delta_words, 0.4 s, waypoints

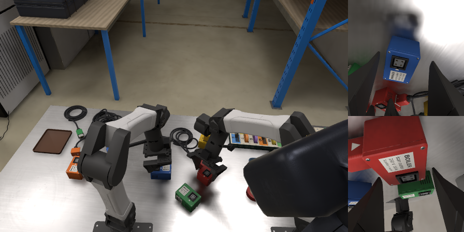R 136 770 506, -34 84 -42, 73 -3 -68, 75. L -80 748 537, 16 99 -3, -1 3 100, 75. Camera 817, 1 68 73, 100 -2 0

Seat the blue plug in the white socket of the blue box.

R left 9 up 35 away 14 tipaway 2 cw 4 tipright 1 L left 30 up 13 away 18 tipnear 3 ccw 19 tipleft 2
